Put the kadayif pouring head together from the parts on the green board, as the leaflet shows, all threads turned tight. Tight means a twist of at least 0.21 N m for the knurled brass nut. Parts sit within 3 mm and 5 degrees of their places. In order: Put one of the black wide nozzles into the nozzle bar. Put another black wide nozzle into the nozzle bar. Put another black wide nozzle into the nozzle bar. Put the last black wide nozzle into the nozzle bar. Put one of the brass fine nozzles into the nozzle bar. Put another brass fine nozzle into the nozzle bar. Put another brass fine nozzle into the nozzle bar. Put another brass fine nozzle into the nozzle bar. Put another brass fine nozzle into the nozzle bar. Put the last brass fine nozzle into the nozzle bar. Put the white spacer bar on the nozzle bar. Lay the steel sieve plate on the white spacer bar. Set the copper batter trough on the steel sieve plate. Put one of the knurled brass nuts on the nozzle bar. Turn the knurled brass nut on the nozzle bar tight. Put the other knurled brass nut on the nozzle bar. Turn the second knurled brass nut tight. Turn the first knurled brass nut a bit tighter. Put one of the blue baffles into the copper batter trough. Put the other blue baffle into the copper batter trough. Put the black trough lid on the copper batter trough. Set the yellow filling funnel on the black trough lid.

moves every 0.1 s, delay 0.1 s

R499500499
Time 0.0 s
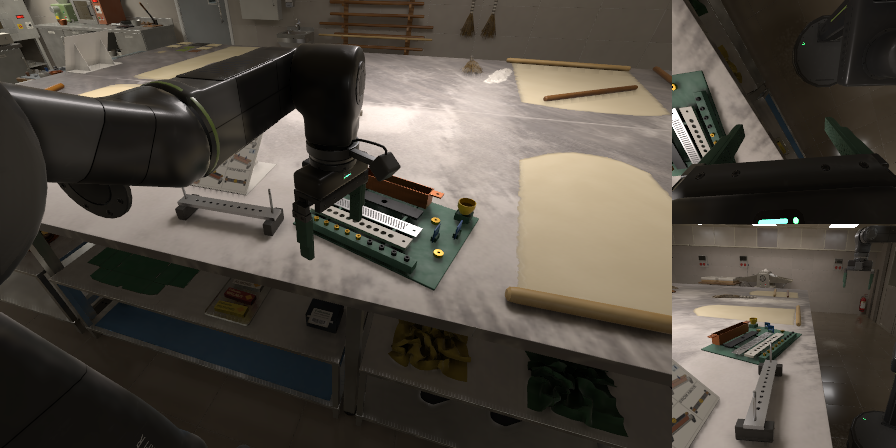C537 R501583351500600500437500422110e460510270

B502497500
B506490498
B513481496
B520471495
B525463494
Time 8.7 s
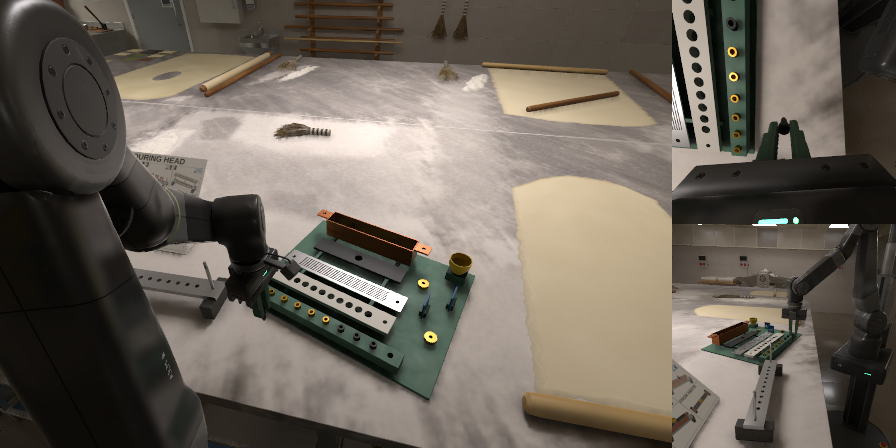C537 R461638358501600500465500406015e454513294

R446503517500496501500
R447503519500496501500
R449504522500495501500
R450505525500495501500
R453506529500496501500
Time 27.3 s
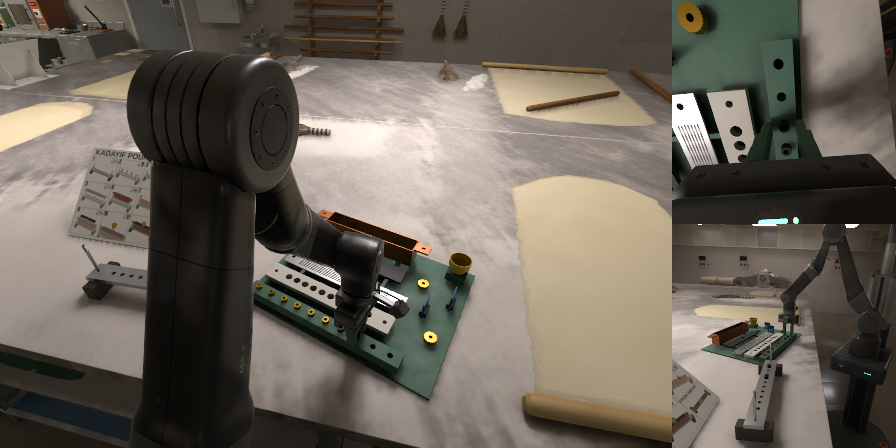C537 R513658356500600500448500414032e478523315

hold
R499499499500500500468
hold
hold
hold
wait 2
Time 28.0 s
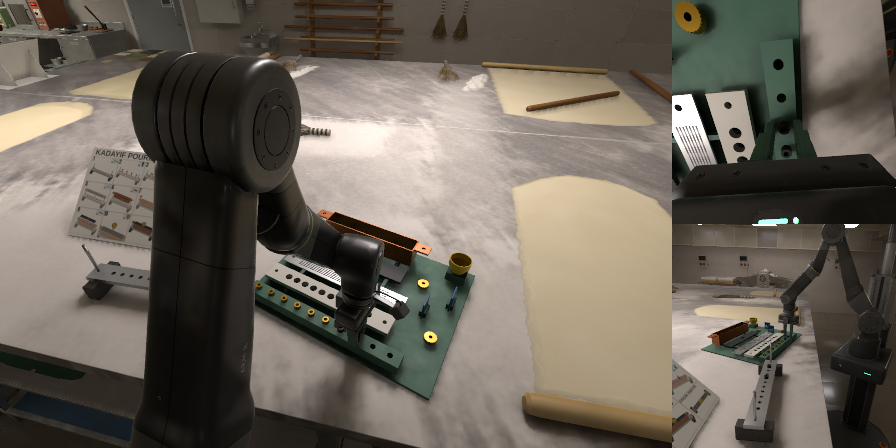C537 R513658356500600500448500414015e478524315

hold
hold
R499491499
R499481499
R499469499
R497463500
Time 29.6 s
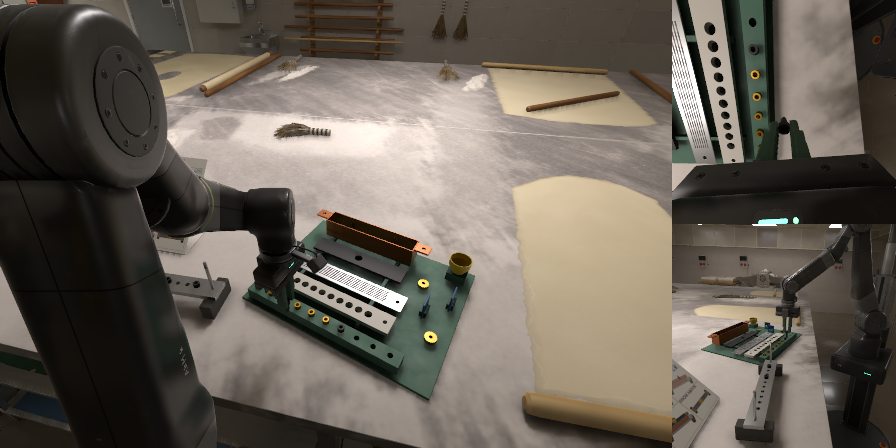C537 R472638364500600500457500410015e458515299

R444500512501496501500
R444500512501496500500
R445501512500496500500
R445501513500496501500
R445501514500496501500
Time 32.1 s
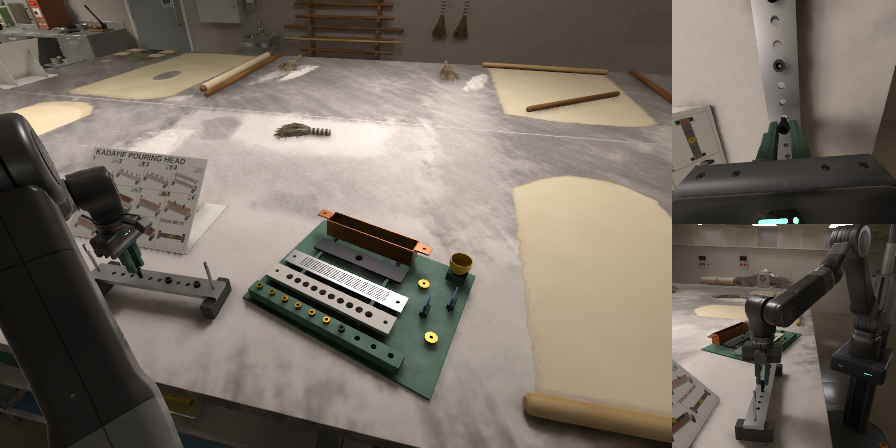C537 R378647396500600500481500402015e413540325

R500514499
R500509499
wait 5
R501499499
hold
hold
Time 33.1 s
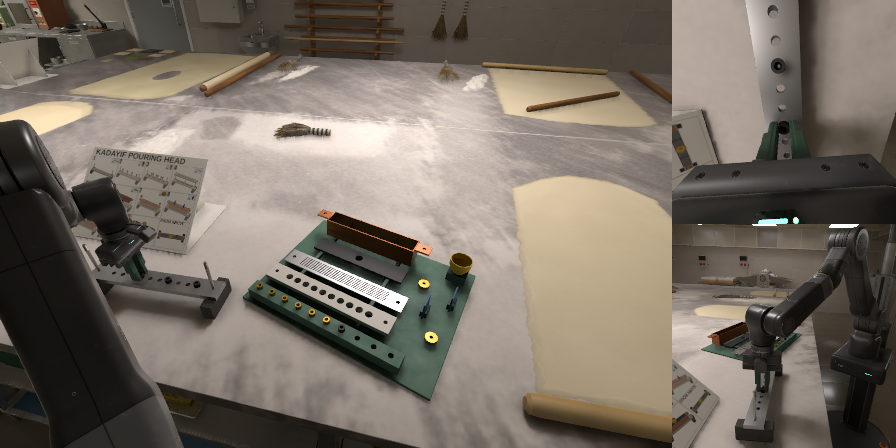C537 R378653396500600500481500402015e411542327

R501499499
hold
R501499499500500500513
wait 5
R500498499
R501492498
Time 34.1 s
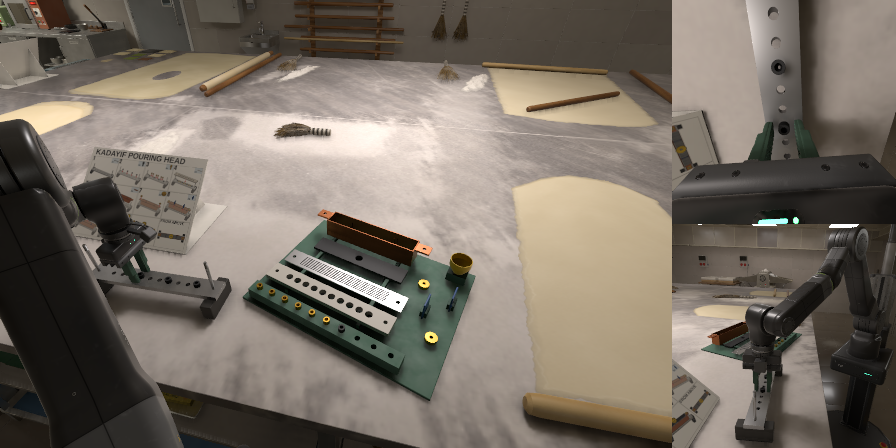C537 R378653396500600500481500402028e412542327

R504485497500500500504
R516484490500501500500
R530487483500502501500
R541489479501503501500
R546492476501504501500
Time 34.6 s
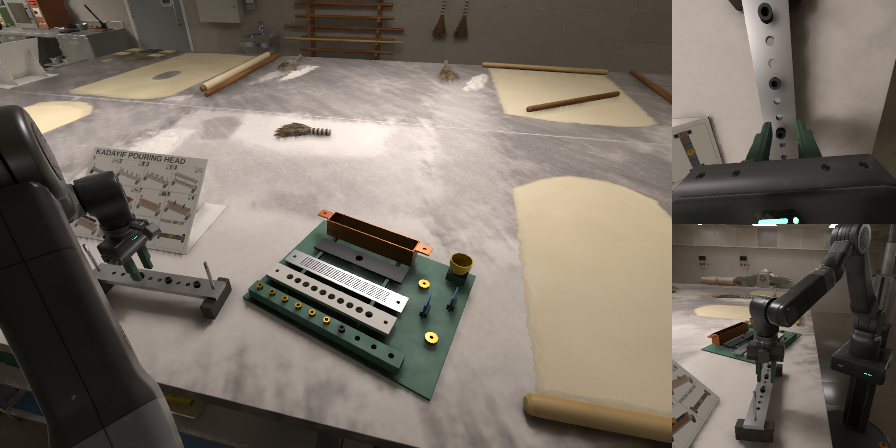C537 R385647392499600500479500402032e417536323

R548495475500504501500
R548497476500504501500
R548498477500504501500
R548499476500504501500
R549499476500504501500
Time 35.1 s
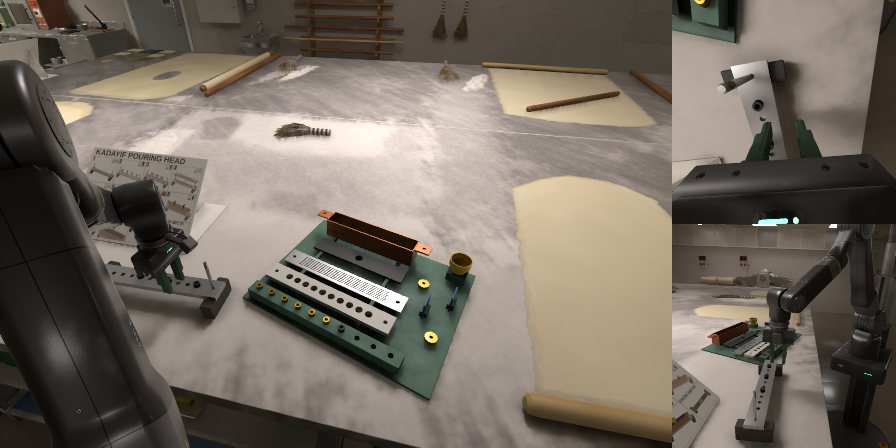C537 R410645380497600501472500404032e432524313

R549499477500504501500
R549500478500504500500
R549500479500504500500
R549501479501504501500
R549501480501504501500
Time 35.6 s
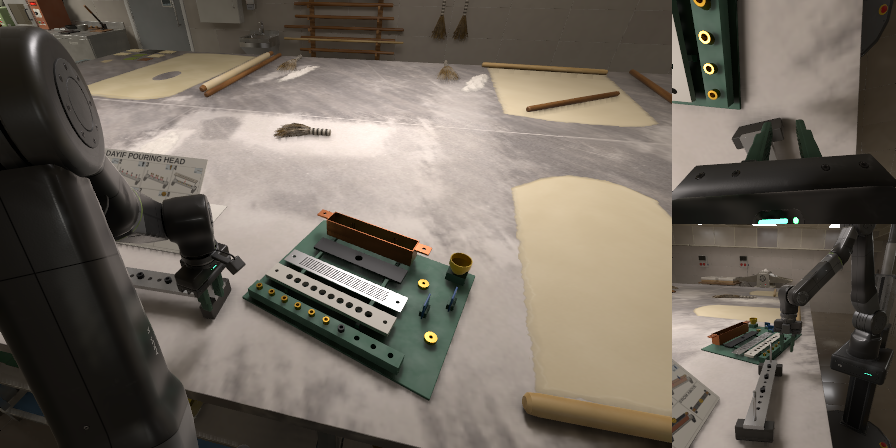C537 R436645368495600502465500406032e445518305

R550501481500504500500
R550502482500504500500
R550503483501503501500
R551503484501503501500
R552503486500504500500
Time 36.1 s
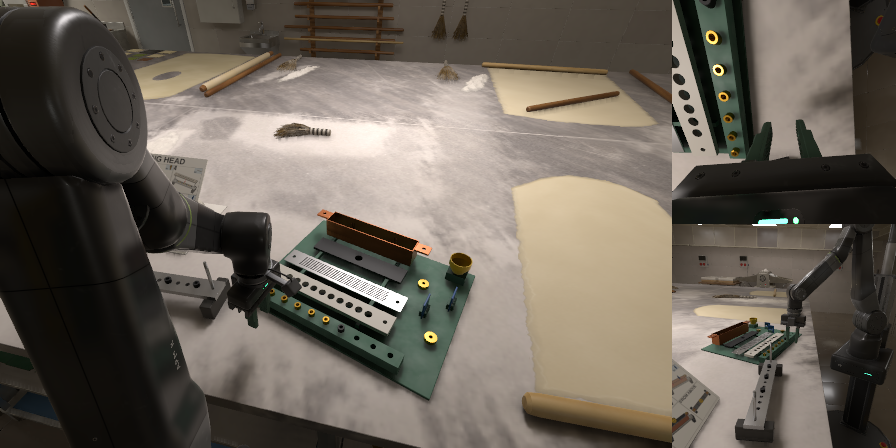C537 R463646358492600504458500409032e456515300

R552503489500504500500
R552505493500504500500
R552505497501504500500
R548506506501504500500
R541507514500503500500
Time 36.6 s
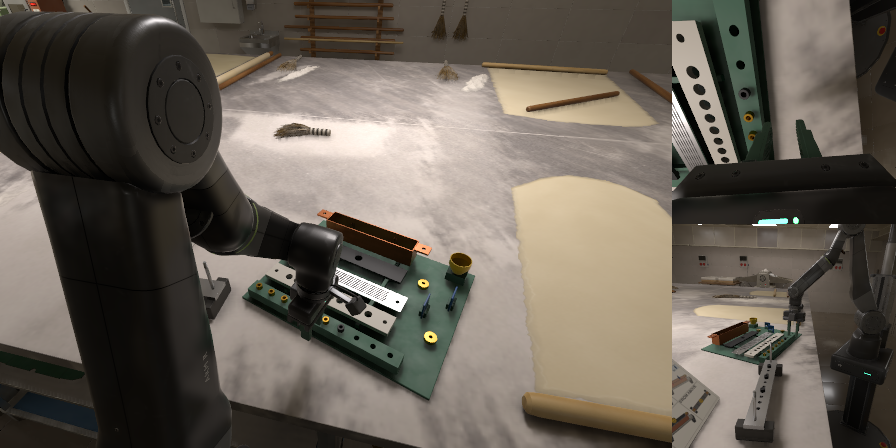C537 R491649353490599505452500412032e468516302

R527506517500502500500
R514504516500502500500
R505501509
R501500503
hold
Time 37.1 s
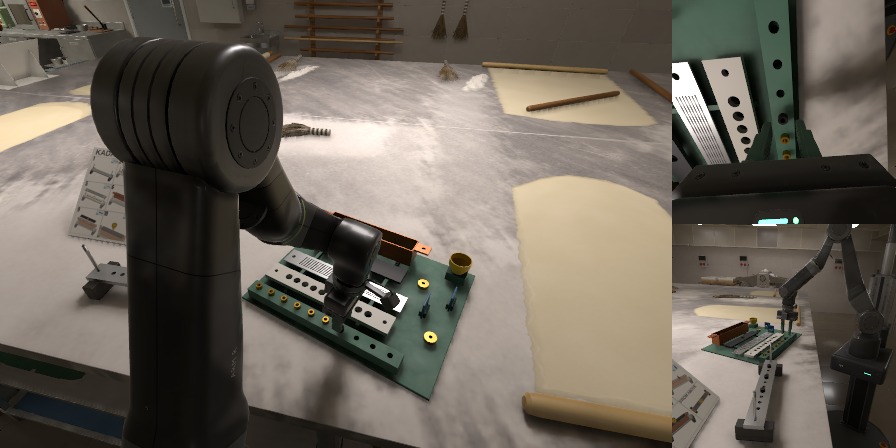C537 R505651360490599506448499414032e475521310

hold
hold
hold
R498500500
hold
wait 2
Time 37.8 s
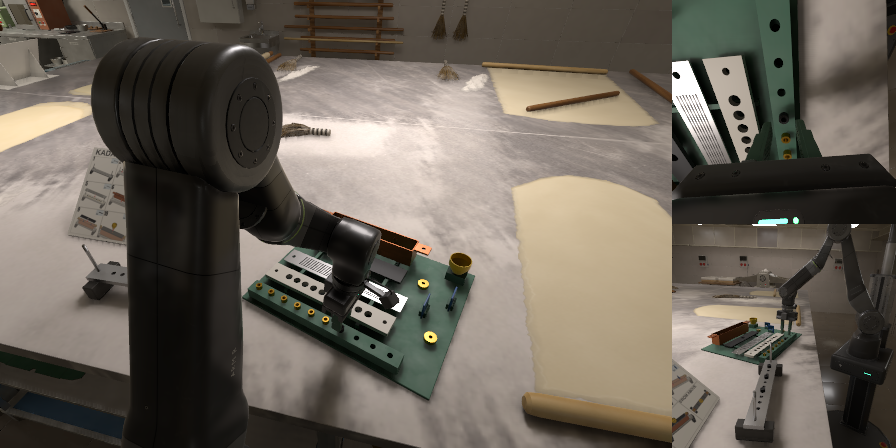C537 R504651361490599506448500414032e475521311

R499508499
R499516500
R499516500
R499511499
R499506499
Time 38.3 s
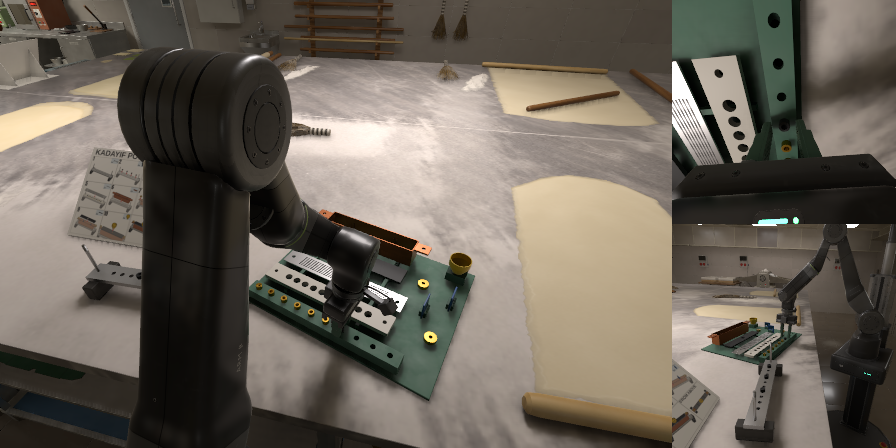C537 R504657361490599506448500414032e477523314

hold
hold
R500499499501500500468
hold
hold
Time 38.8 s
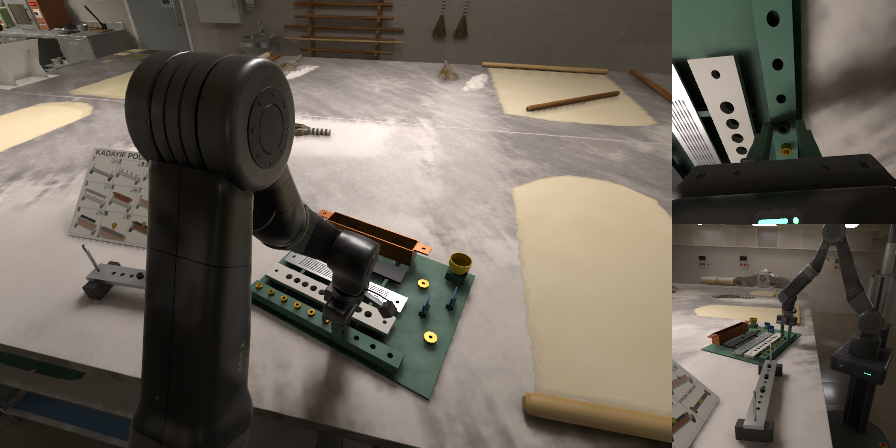C537 R504658361490599506448500414032e477523315

hold
hold
hold
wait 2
R499491499
R499481499
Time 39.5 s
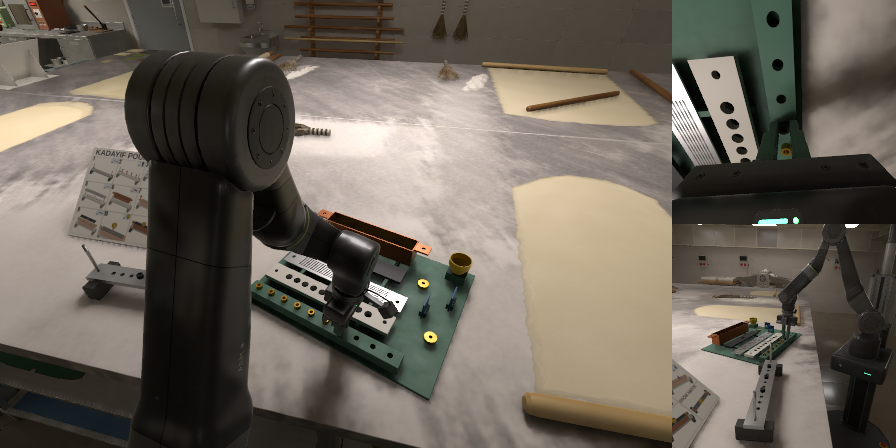C537 R504658361490599507448500414015e477523315

R499469499
R498463500
R487468502
R473478504499499500500
R459487506499497500500
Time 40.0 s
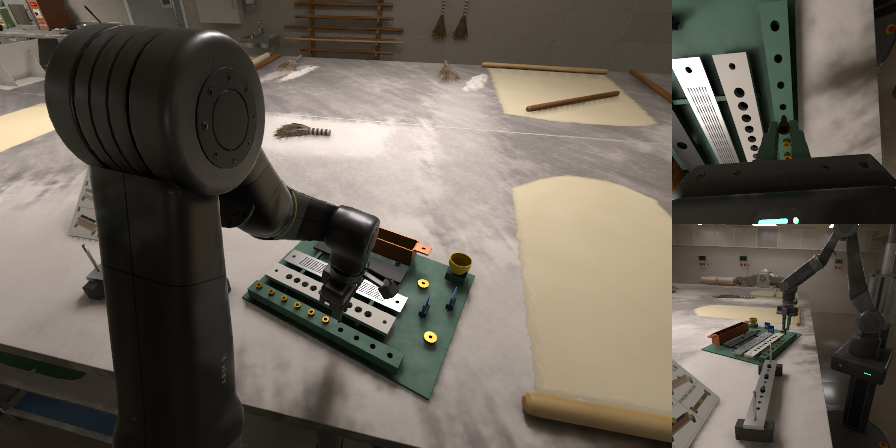C537 R502643361490599507448501414015e472517304

R450491508500496500500
R445494509500496501500
R444496510500496501500
R445497510501497501500
R445498509501497501500
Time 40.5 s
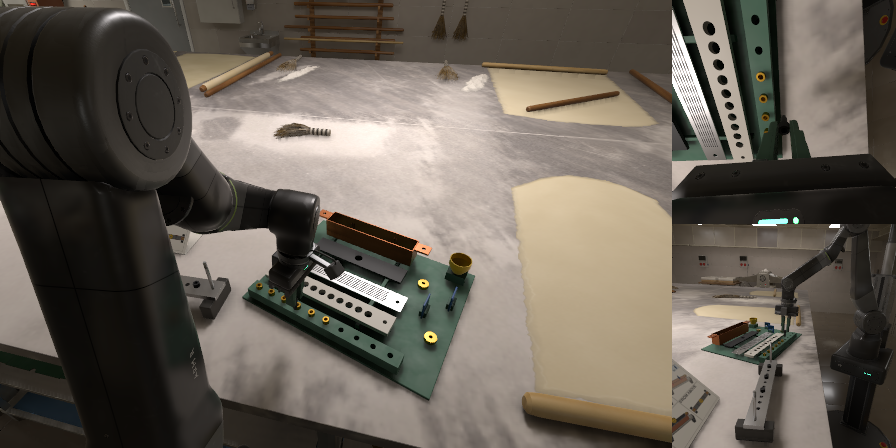C537 R476639366490599505454500411015e461515300

R445498509500496501500
R445499510500496500500
R445499510500496500500
R445500511500496501500
R445500511500497501500
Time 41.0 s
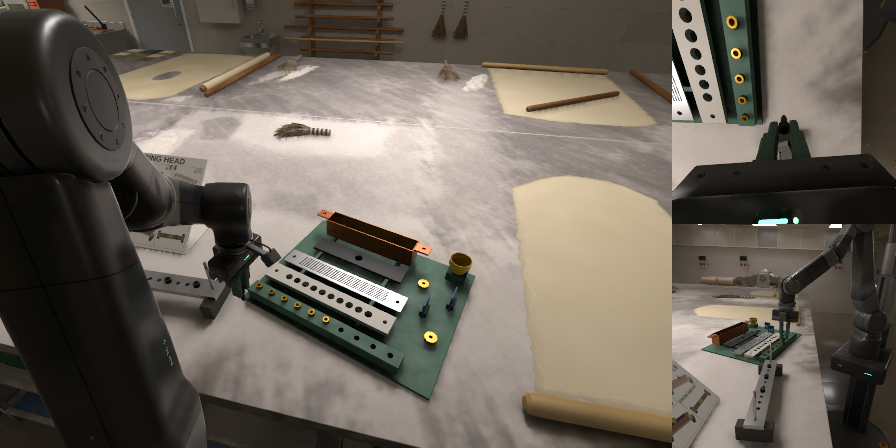C537 R447638371490599504460500408015e451516301

R445500511501497501500
R446501511501496501500
R446501511500496501500
R446501512500496501500
R446502513500496501500
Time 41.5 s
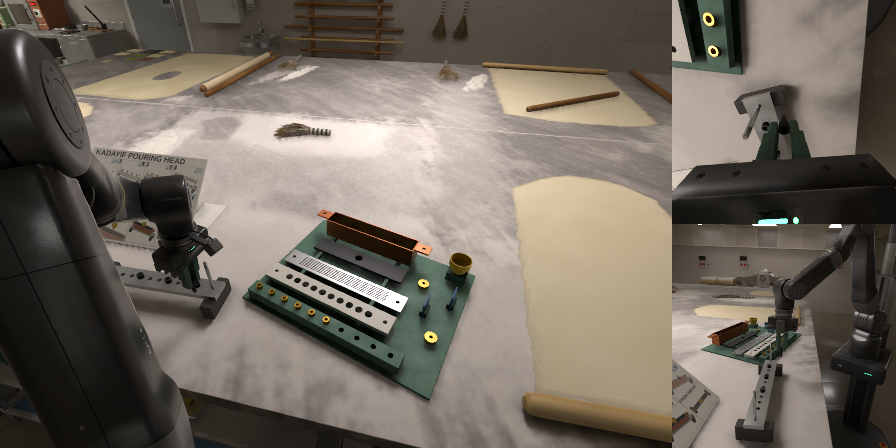C537 R418638378489599504466500406015e439519307

R446502513500497501500
R447502513500497501500
R447502513501496500500
R448503514501496500500
R448503516500496501500
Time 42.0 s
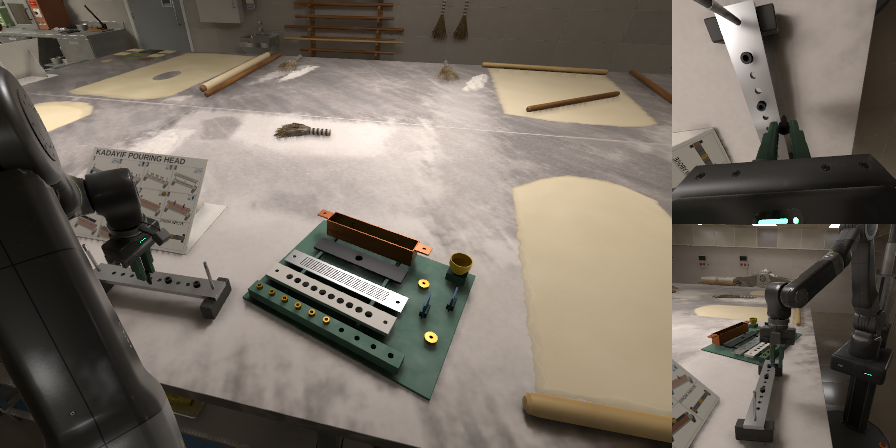C537 R389640385489599503473500404015e425527314

R449503518500496501500
R453504519500497501500
R459506520501497501500
R473506519
R487504516500498500500
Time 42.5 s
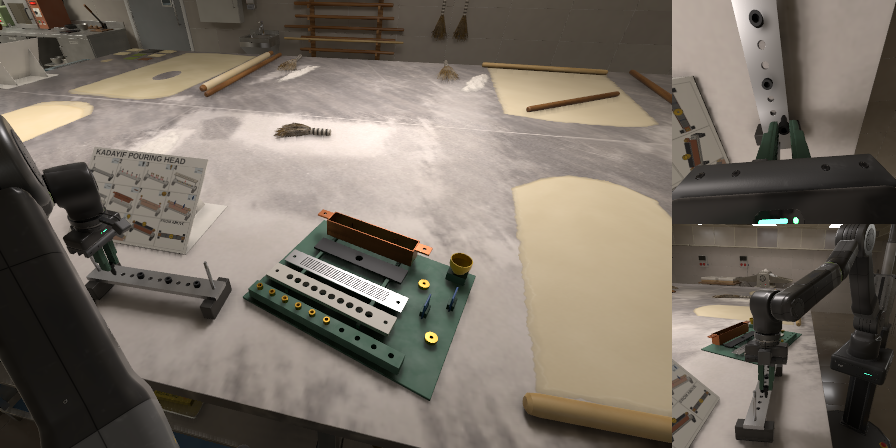C537 R363642395489599502479500402015e410540323

R496501509
hold
hold
hold
hold
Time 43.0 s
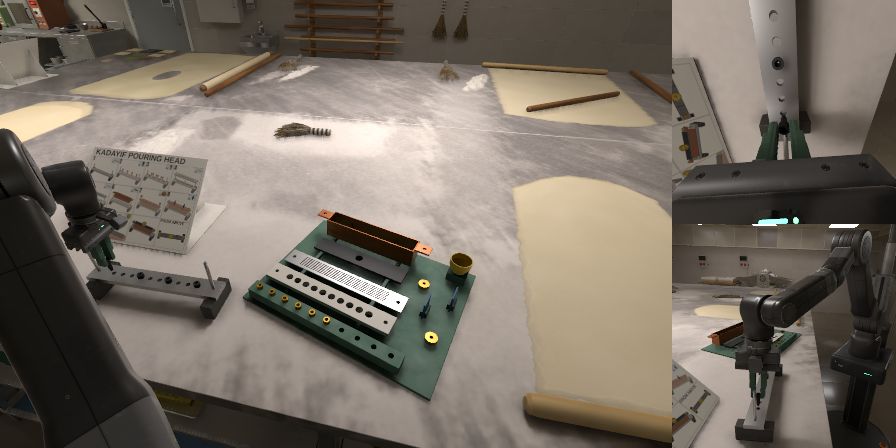C537 R359644400488599502481500402015e407545326

hold
R501499500
R502499499
hold
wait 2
R500505499
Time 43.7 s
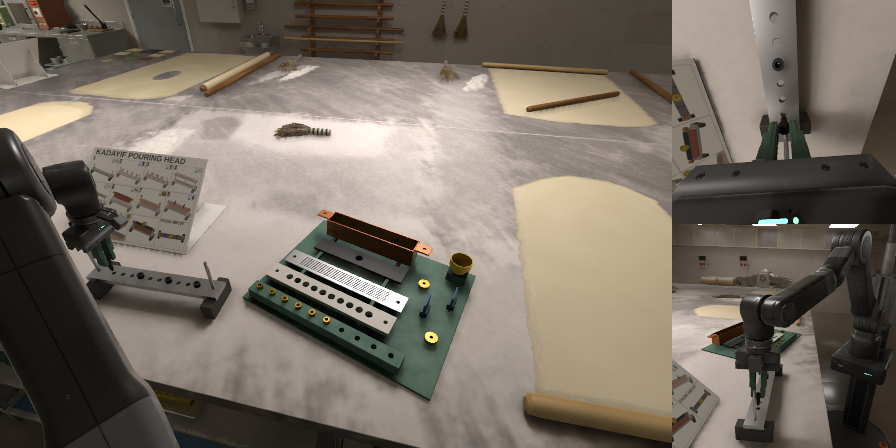C537 R359644400488599502481500402015e407544326

R501512499
R501517499
R501518499
R501515499
R501509499
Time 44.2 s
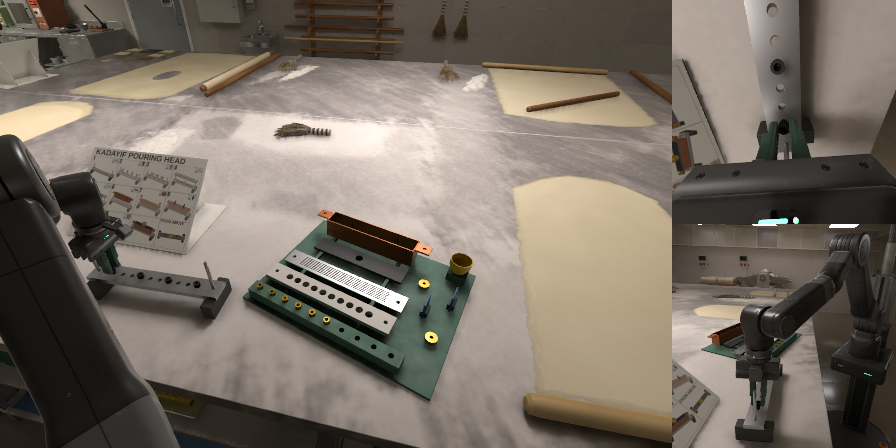C537 R359652400488599502481500402015e406547328

R501503499
hold
hold
R501500499500500500513
hold
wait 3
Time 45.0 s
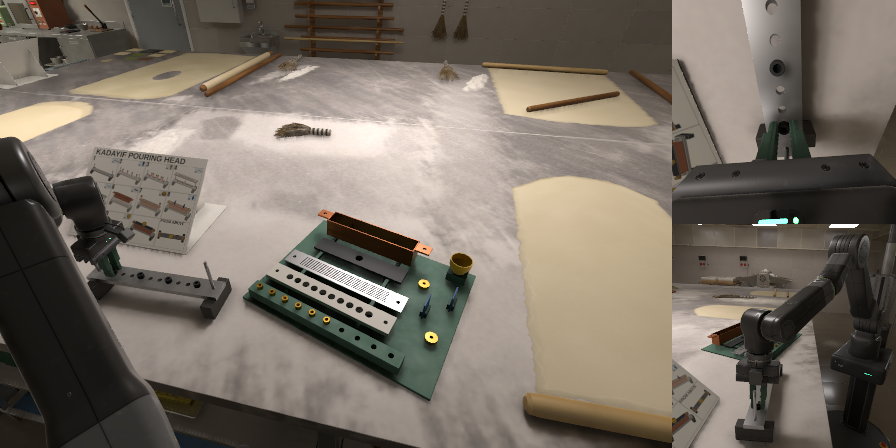C537 R359653400488599502481500402025e405548328

hold
R501494499
R502487498
R511483494500501500504
R527484487500502500500
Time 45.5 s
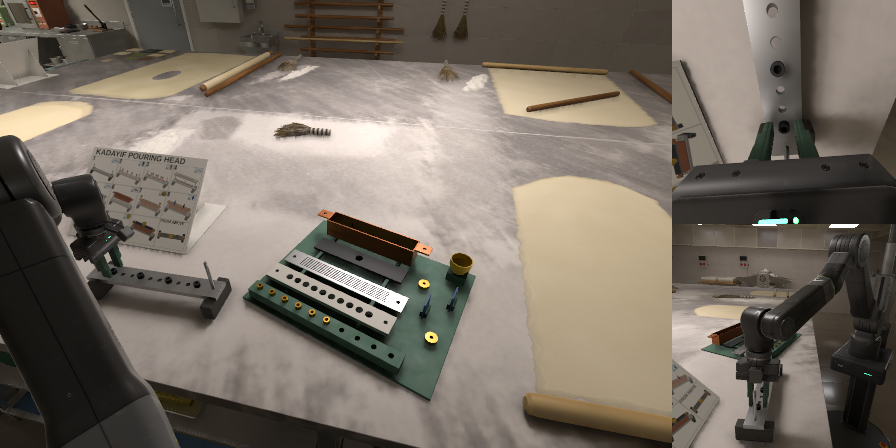C537 R360651400488599502481500402028e406547327

R541488481500503499500
R548491477500504498500
R551494477500504498500
R552496477500503499500
R552498477499504499500
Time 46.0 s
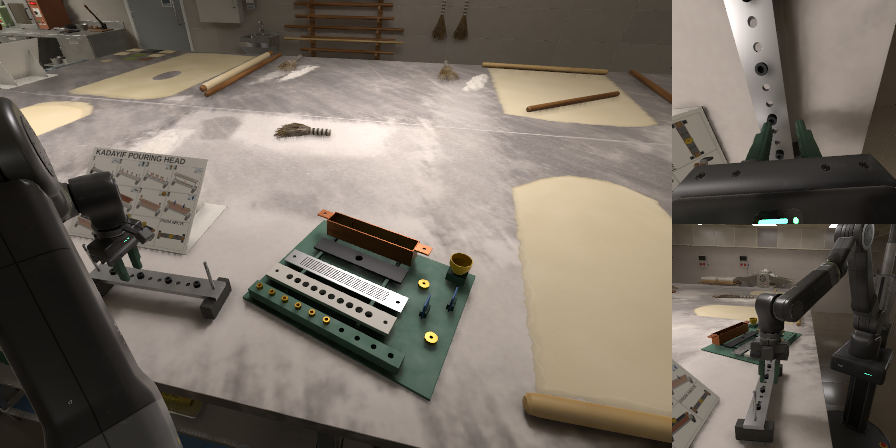C537 R380645390490599503475500403032e418533320

R552498477499504498500
R552499477499504498500
R553499478500504498500
R553500479500504498500
R553500479499504498500
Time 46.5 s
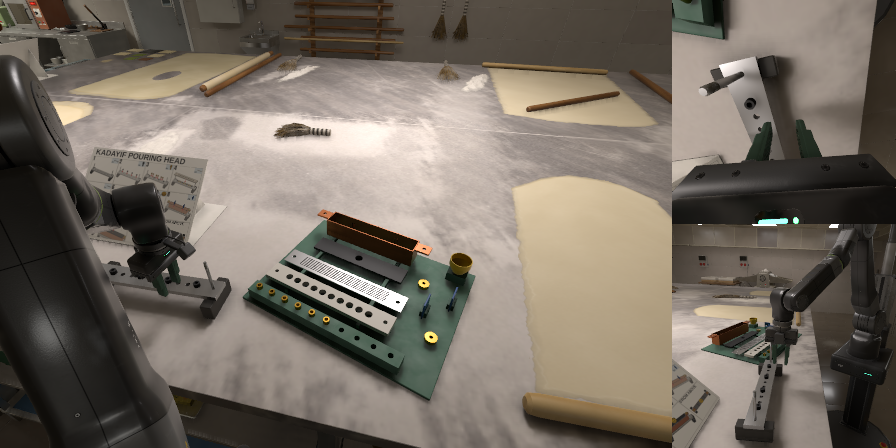C537 R409645378492600503468500405032e432523311

R553501479499504498500
R553501480499504498500
R553501481500503498500
R554502482500503499500
R554502483499504499500
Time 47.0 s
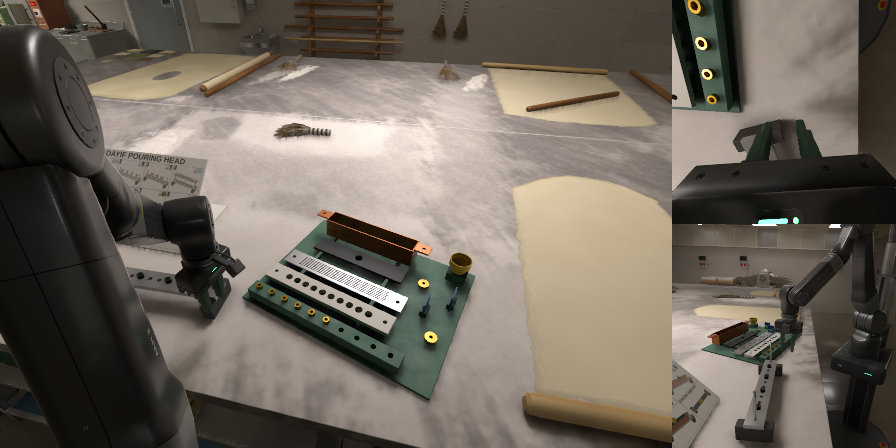C537 R437646368495600502462500408032e445518305

R554502484499504498500
R554503486499504498500
R555503488500504498500
R556504491500504498500
R556505494499504498500
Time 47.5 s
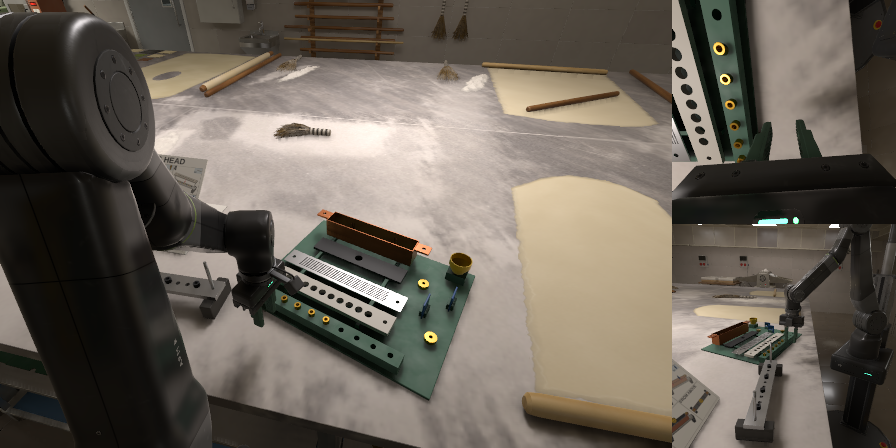C537 R467647360497600501455500411032e456516303

R554506502499504498500
R550506511499503497500
R538506516499503498500
R523505518
R510503514500501498500
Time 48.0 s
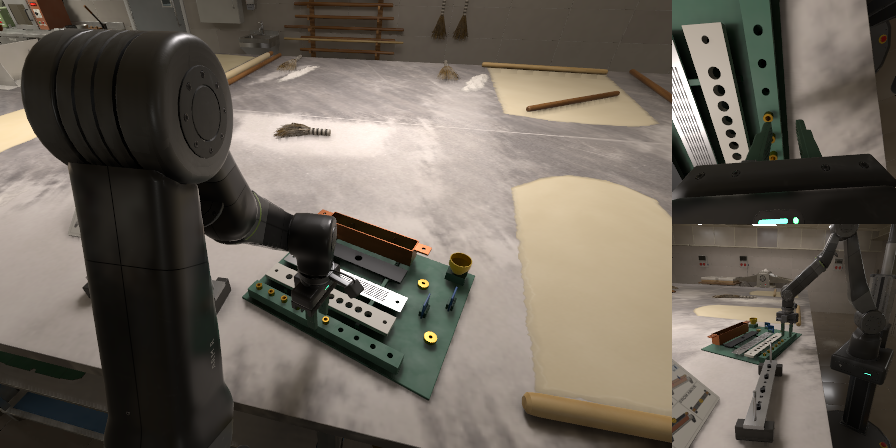C537 R493650362499600500449499414032e467519310

R503501506
hold
hold
hold
hold
R498500500
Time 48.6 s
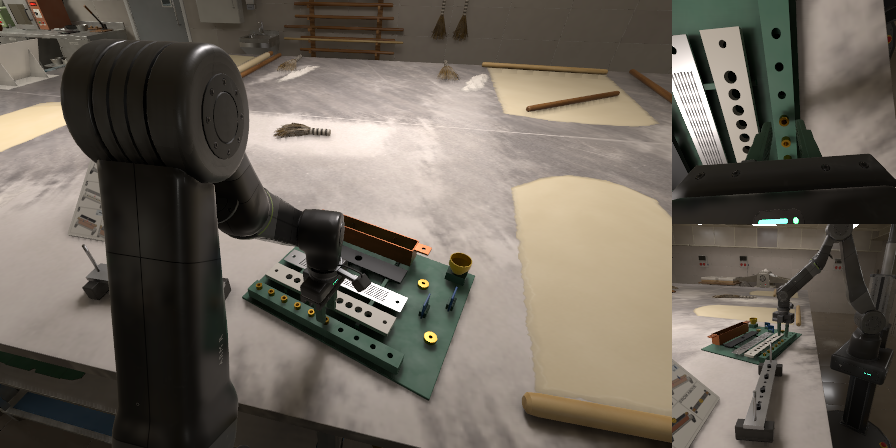C537 R496651366500600500448500414032e468521314

hold
R499499500
hold
hold
R499508499
R499517500
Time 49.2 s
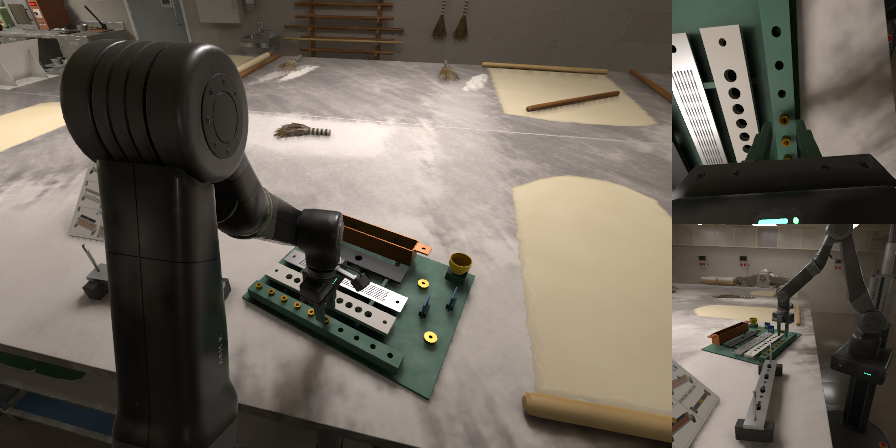C537 R496651366500600500448500414032e468521314

R499517500
R500512499
R500506498
hold
hold
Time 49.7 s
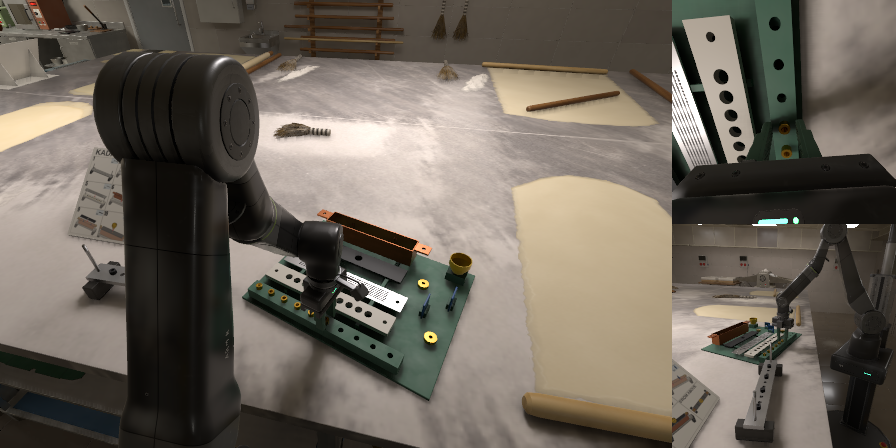C537 R496658366500600500448500414032e469524319

R499499500500500500468
hold
hold
hold
hold
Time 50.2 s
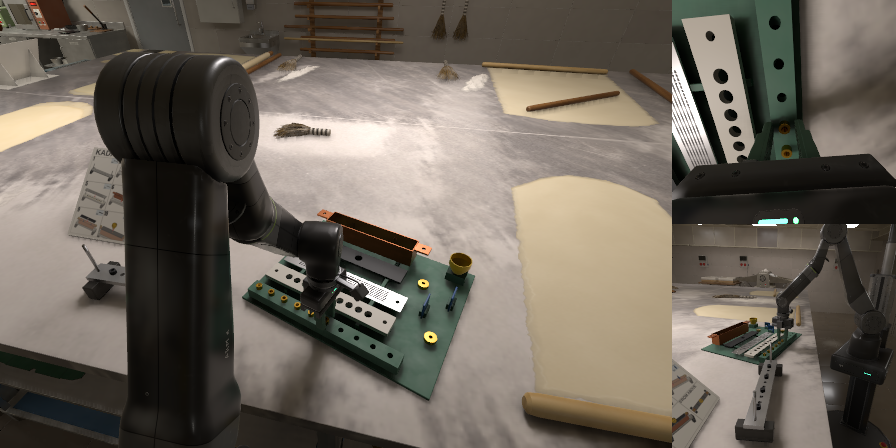C537 R496658366500600500448500414018e469524319

hold
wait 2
R500492499
R500483499
R500471499
R498463499
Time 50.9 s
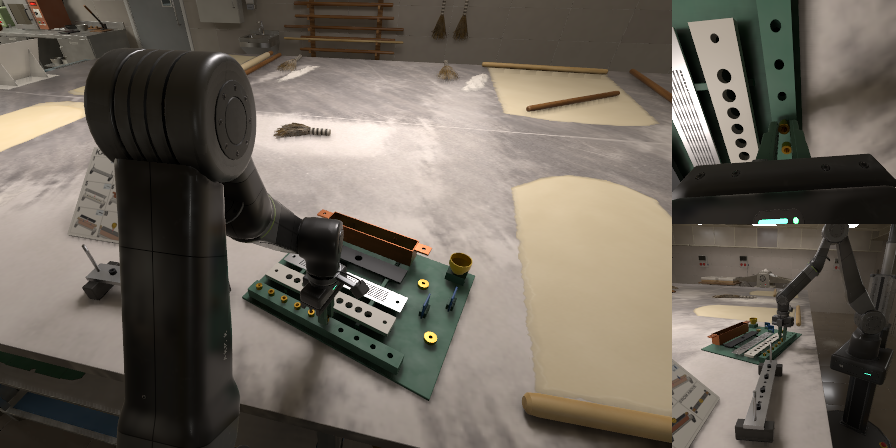C537 R496655366500600500448500414015e469523316

R489466499
R478475498500498500500
R464484499500496500500
R454489499500495501500
R448493499500495501500
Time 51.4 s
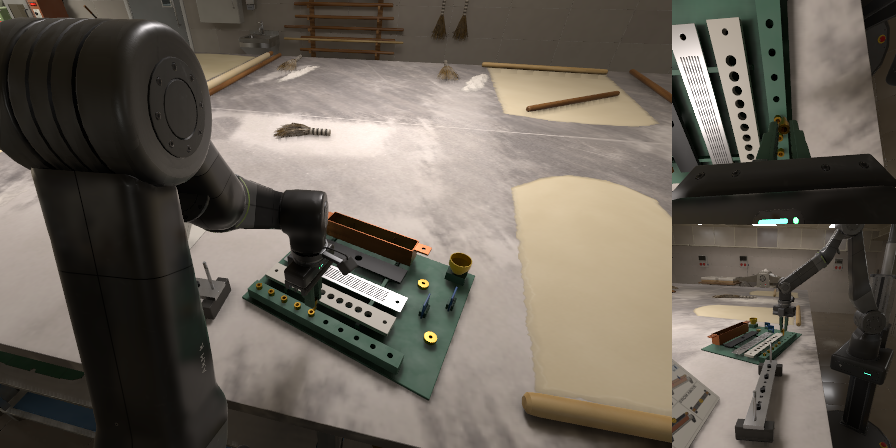C537 R487640366501600500451500413015e463517304

R447496500500495501500
R447498501500495500500
R447499502500495500500
R446500503500494501500
R447501504500494501500
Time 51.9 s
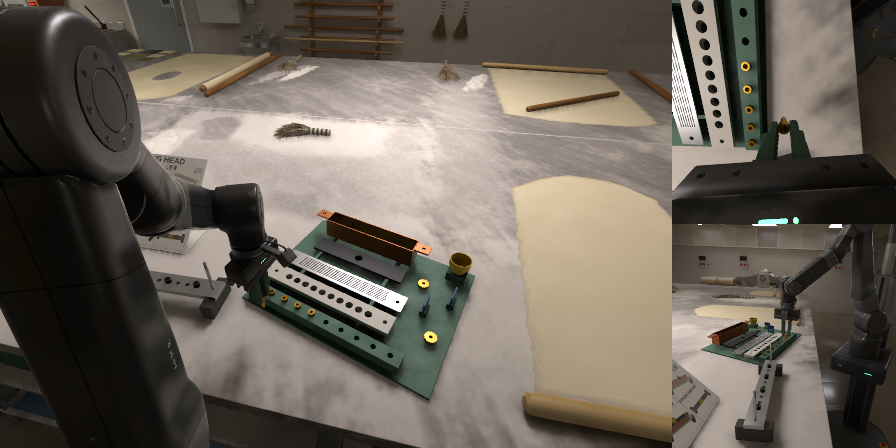C537 R459638366501600500459500409015e453515300

R448502506500495501500
R448502508500495501500
R448503511500495501500
R449504513500494501500
R451505518501494501500
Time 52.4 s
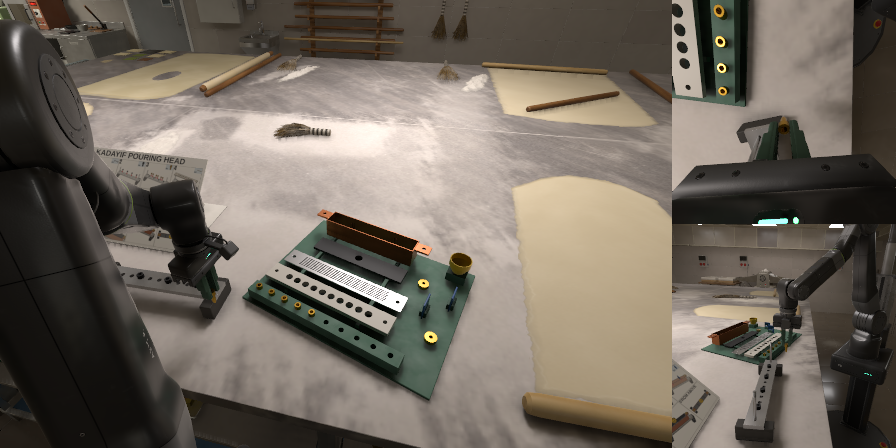C537 R431639371501600500469500405015e442518304

R454506523501495501500
R464507529500495500500
R476508533500495500500
R490506529
R499503520501498501500
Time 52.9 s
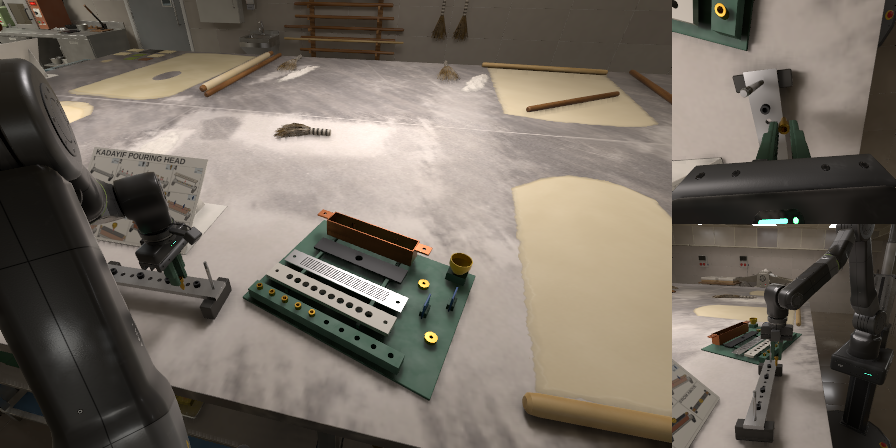C537 R410643384501600500479500402015e430526315

R502500509
hold
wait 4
R501499499
hold
hold
